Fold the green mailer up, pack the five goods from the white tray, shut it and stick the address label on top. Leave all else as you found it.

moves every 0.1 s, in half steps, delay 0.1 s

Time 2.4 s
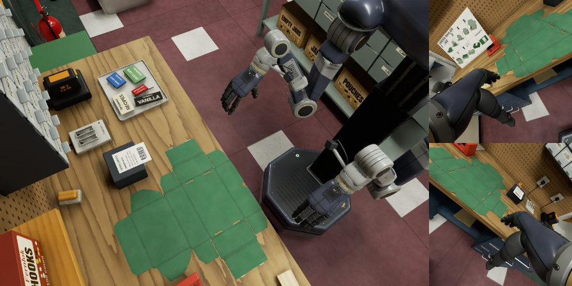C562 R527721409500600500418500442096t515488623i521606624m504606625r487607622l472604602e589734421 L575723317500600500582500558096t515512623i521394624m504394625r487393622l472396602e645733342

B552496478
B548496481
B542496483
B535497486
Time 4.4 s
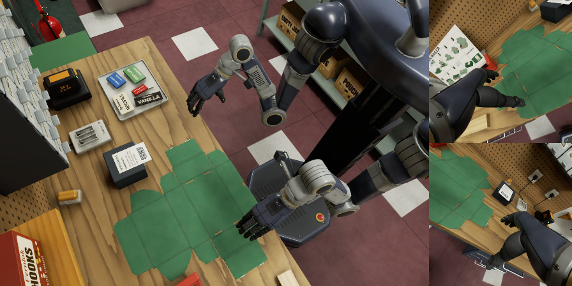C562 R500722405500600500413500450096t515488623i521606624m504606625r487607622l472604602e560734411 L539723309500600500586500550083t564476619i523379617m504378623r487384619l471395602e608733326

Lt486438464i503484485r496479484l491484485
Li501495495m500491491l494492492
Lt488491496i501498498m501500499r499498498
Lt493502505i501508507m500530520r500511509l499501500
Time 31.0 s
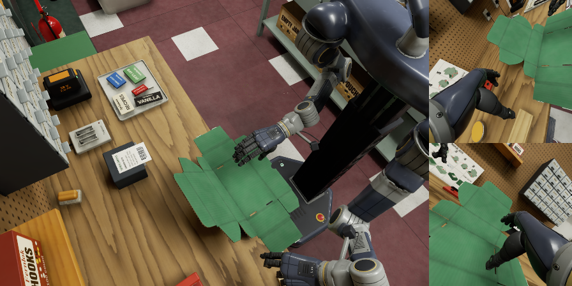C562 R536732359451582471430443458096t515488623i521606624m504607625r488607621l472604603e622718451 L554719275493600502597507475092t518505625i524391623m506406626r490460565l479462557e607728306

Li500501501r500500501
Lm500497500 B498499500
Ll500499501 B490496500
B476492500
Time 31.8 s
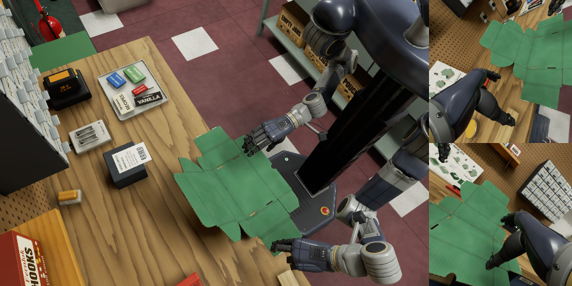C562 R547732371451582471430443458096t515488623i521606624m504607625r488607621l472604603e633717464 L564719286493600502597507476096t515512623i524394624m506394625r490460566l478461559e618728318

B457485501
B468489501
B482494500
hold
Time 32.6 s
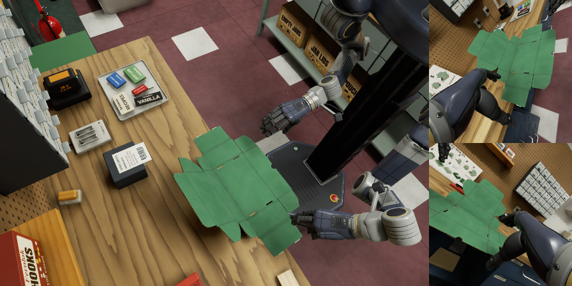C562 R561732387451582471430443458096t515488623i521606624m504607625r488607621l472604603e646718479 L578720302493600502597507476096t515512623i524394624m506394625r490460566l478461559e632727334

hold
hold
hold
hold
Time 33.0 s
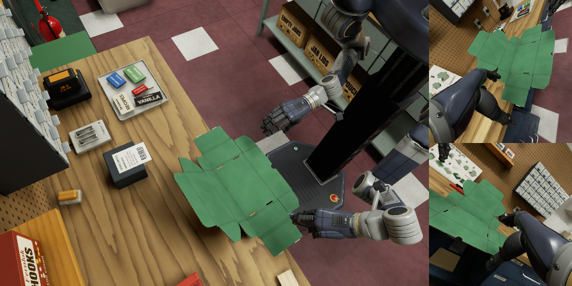C562 R561732387451582471430443458096t515488623i521606624m504607625r488607621l472604603e646718479 L579719303493600502597507476096t515512623i524394624m506394625r490460566l478461559e632728334

hold
hold
hold
hold
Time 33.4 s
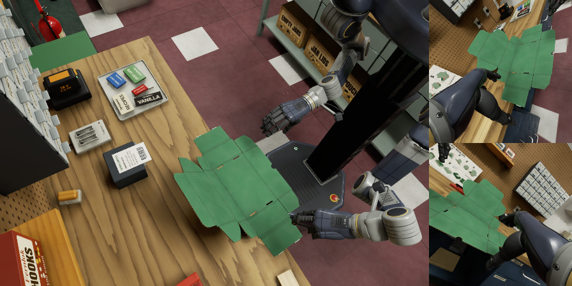C562 R561732387451582471430443458096t515488623i521606624m504607625r488607621l472604603e646718479 L578719303493600502597507476096t515512623i524394624m506394625r490460566l478461559e632727334

hold
hold
hold
R502506500498500504500t500506501i500489501m500494500r500494500l500495503 L496500502500494502500t500489501i500506501m500506500
R504516498497500506500t500512501i500483501m500487500r500488500l501491505 L490500501502486504500t500483501i500512501m500512500
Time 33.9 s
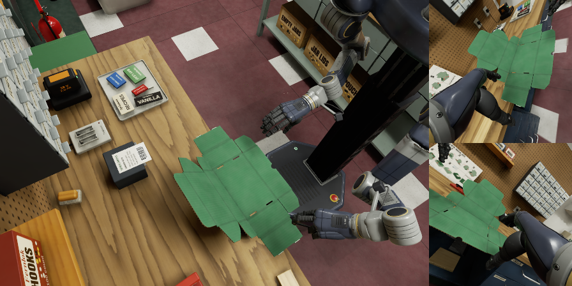C562 R561732387450582471430442458096t515488623i521605624m504607625r488607621l472604603e646718479 L578719303493600502597507476096t516512623i524394624m506394625r490460566l478461559e632728334

R504520496495500507500t500512501i500485501m500487500r500488500l501491505 L488502501504484504500t499484501i500513501m500512500
R504518496495498507500t500513500i500487500m500488500r500488500l501491504 L488502503504482504500t499486500i500511500m500512500
R506518495497498506500t500513500i500487500m500488500r500488500l500490503 L486502503502480504500t500486500i500511500m500512500
R506520495497498506500t500513500i500488500m500488500r500488500l500488501 L484502501502480504500t500494500i500511500m500512500
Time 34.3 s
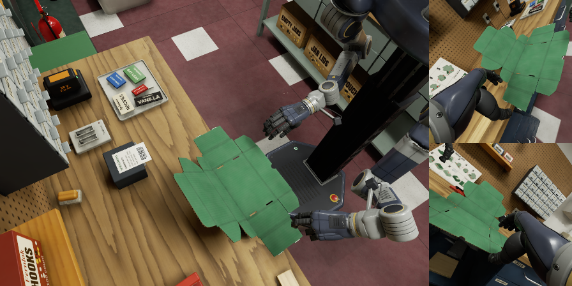C562 R561735386447579468433438459074t515501624i521587625m504592625r488593622l473593608e648717480 L576720303490599503599510488071t515494624i524409626m506407625r490460566l478461559e632729337

R504520496495500507500t500513500i500488500m500488500r500488500l500488500e493502507 L484502501504480504500t500495500i500511500m500512500
R504520496495500507500t500511500i500495500m500488500r500488500l500490499e489504507 L484502503505480506500t500497500i500504500m500505500
R506522495497498508500t500510500i500495500m500489500r500489500l500496500e481510512 L484502501503480506500i500504500m500504500
R506522495495498508500t500504500i500496500m500499500l500495500e473514514 L484502501502480504500t500494499i500503499m500503499r500500499
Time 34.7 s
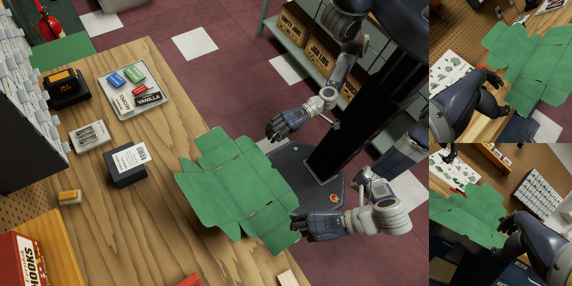C562 R562740384443574465437433461040t515518624i521573625m504575625r488576622l473577609e646717482 L571721303486599505599514505049t515485624i524421626m506421625r490460566l478461559e633730340

R504524496495500508500t499500500i500498500m500498500r500498500e471514513 L484502501502478504500t500499500i500502500m500502500r500499500
R503524494495498508500t500502500i500498500m500499500r500499500 L484502501505478506500t500495500i500503500m500503500r500500499
R505524493495498508500t501513497i500494498m500494499 L486502503505480506500t500502500i500499500m500500501r500500501
R505522493495500508500t500503500i500499500m500499500 L486502503502480504500t500502500
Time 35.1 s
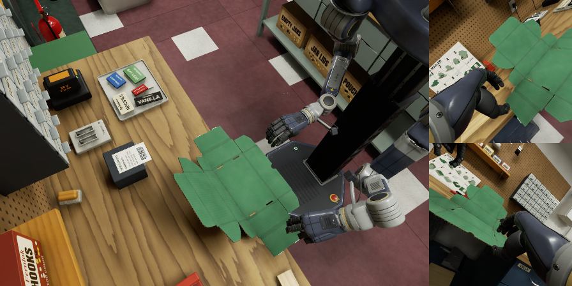C562 R563745383439569461442428463034t515522624i521569625m504572625r488571622l473573609e639720485 L567722303482598505596517521042t515480624i524424625m506424625r490460566l478461559e634731343

R504520496495500508500t500499500i500502500m500499500 L484500501502480504500i500499500m500499500
R504520496495498507500i500504501 L484502501505480506500
R504520496497498506500 L484502501505480506500
R504518496497500506500 L486502501502480504500
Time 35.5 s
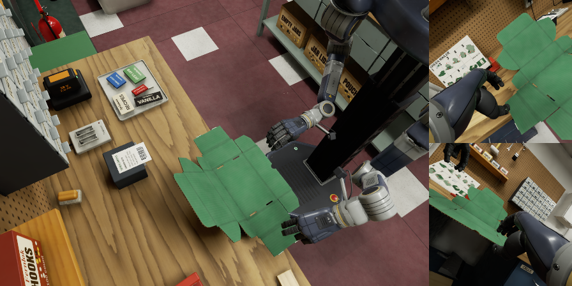C562 R563750381435564458446423466031t515524624i521570625m504570625r488571622l473573609e633723486 L564722303478597505591519536045t515483624i524423625m506423625r490460567l478461559e635733346

R504516496497500506500 L486502503502480504500
R503516494497498506500 L488502503502482504500
R504518496497498506500 L488500501502484504500
R504516496497500506500 L490500501502486504500
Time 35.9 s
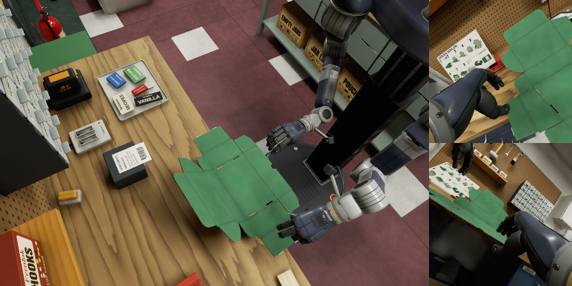C562 R564754380433559456451420467031t515523624i521570625m504570625r488571622l473573609e629725485 L560723303475597503585520549045t515483624i524423625m506423625r490460567l478461559e636733349

R504510498 L496500502502492502500
L500500502
hold
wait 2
R483500489
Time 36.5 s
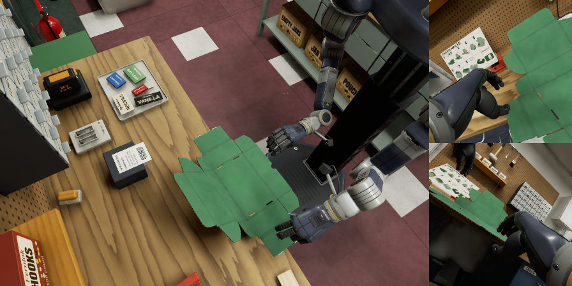C562 R564756379431557455452418468031t515523624i521570625m504570625r488571622l473573609e627726484 L559723303473596503582521554045t515483624i524423625m506423625r490460567l478461559e636734349

R466500479
R460500473e489516469
R460502473e489516469
R462500473
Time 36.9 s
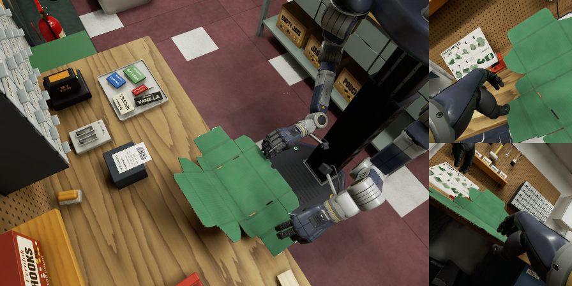C562 R558756375431557455452418468031t515523624i521570625m504570625r488571622l473573609e625729480 L559723303473596503582521554045t515483624i524423625m506423625r490460567l478461559e636733349

R464500477 L502498502
R479500488
hold
hold
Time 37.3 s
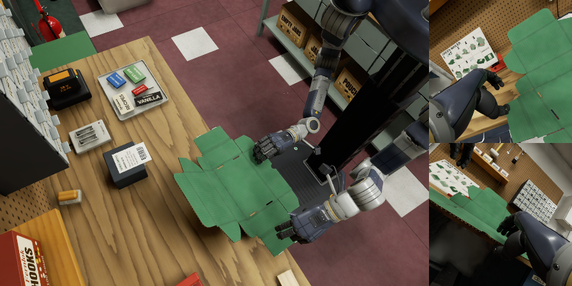C562 R551756370432557455452418468031t515523624i521570625m504570625r488571622l473573609e622732475 L559723303473596503582521554045t515483624i524423625m506423625r490460567l478461559e636733349

R502498502
hold
hold
R500498500
hold
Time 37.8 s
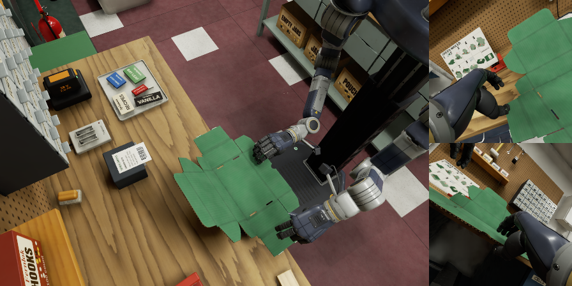C562 R551756370432557455452418468031t515523624i521570625m504570625r488571622l473573609e622732475 L559723303473596503582521554045t515483624i524423625m506423625r490460567l478461559e636733349

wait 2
R502498500t500504500i500495500m500496500r500495500l500495500
R500498500
R500496500500500498500t500504500i500495500m500496500r500495500l500495500
R500496500t500503500i500495500m500496500r500495500l500495500
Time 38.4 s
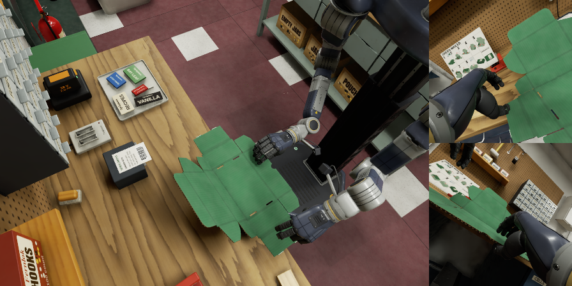C562 R551756370431557455452418468028t515525624i521568625m504568625r488568622l473571609e622732474 L559723303473596503582521554045t515483624i524423625m506423625r490460567l478461559e636733349

R500496502t500503500i500495500m500496500r500495500l500495500
R500494502502500498500t500503500i500495500m500496500r500495500l500495500
Rt500503500i500495500m500496500r500495500l500495500
R500496500t500504500i500495500m500496500r500495500l500495500
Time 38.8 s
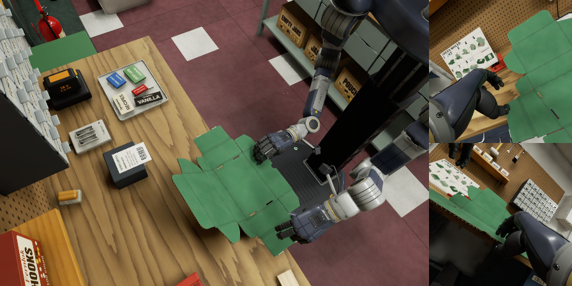C562 R550755370432558455451419468018t515529624i521561625m504563625r488562622l472564609e622732474 L559723303473596503582521554045t515483624i524423625m506423625r490460567l478461559e636733349

Ri500495500m500496500r500495500l500495500
R500496500t500499500i500499500m500496500r500495500l500495500
R500496500502500498500m500496500r500495500l500495500
R500494500504500496500m500495500r500496500l500495500
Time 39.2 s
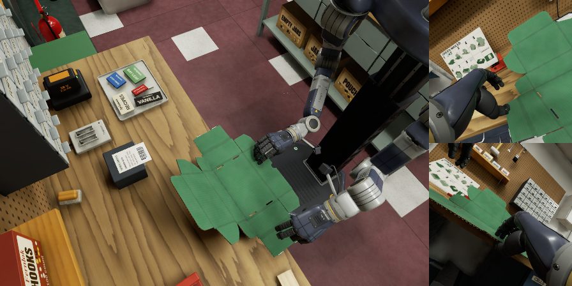C562 R550755370433559456451419468011t515531624i521557626m504558625r488555622l472557609e622732474 L559723303473596503582521554045t515483624i524423625m506423625r490460567l478461559e636733349

R496486498507500489500t500502500i500498500m499500500r500499500l500497500
R492480497512500481500t501515497i499492498m500499499r500498499
R490480497516500475500t502526491i499487495m500496497r500497499
R492482495518500472500t503530488i499484493m501492496r501495498
